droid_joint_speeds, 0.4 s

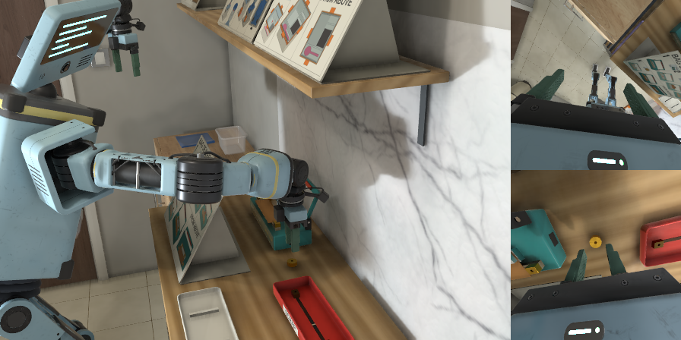R joints 120 72 -113 84 -86 74 -142, 481 -531 71, 0 0 -100, -45 -89 0, 36. L joints 147 35 -85 87 -61 114 -120, 451 192 455, 0 0 -100, 0 -100 0, 110. Torso joints 440. Base. Camera -401 -1426 799, 60 70 -38, 74 -67 -5

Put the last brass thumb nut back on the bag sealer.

[-0.07, -0.03, -0.01, -0.04, 0.00, -0.07, -0.12, 0.67, 0.00, 0.00, 0.00, 0.00, 0.00, 0.00, 0.00, 0.00, 0.000, 0.000, 0.000, 0.000]
